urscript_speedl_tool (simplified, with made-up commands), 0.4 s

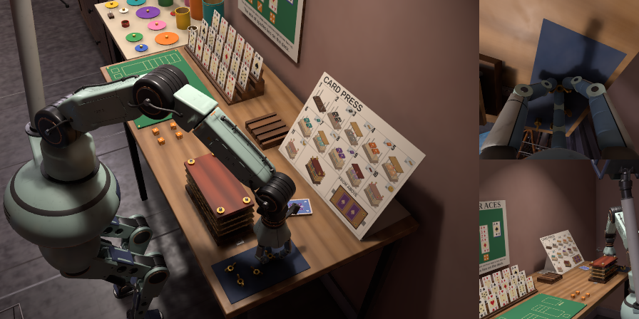R 81 1059 702, 0 100 0, 28 0 -96, 13, tips 0 -13 148, 14 7 147, -14 8 148. Base. Camera 1079, 0 71 71, 100 0 0

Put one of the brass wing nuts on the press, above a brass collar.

speedl(in_tool([0.000, 0.000, 0.000, 0.00, 0.00, 0.00]), a=5)
rq_move(255)
set_thumb([0.000, 0.019, -0.008])
set_index([-0.017, -0.008, -0.010])
set_middle([0.024, -0.014, -0.012])
set_base([0.000, 0.000, 0.000])
